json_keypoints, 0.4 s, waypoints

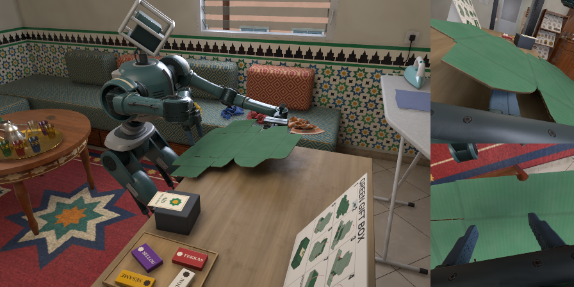R 282 -25 42, 22 0 -98, 1 100 0, 80. L 598 98 60, 0 -100 -8, -100 0 1, 0. Base. Camera 892 -1221 725, -35 81 -47, 92 39 -2
{"right": {"points": [255.7, -24.8, 159.2, 281.6, -74.6, 42.0, 282.8, 25.1, 42.3]}, "left": {"points": [598.1, 217.9, 70.1, 588.2, 98.3, 60.1, 608.2, 98.3, 60.0]}, "base": [0.0, 0.0, 0.000]}

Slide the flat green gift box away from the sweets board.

{"right": {"points": [273.4, -25.5, 152.3, 332.4, -75.4, 47.8, 333.5, 24.3, 48.4]}, "left": {"points": [598.1, 217.9, 70.1, 588.0, 98.3, 60.1, 608.4, 98.4, 60.0]}, "base": [0.0, 0.1, 0.000]}
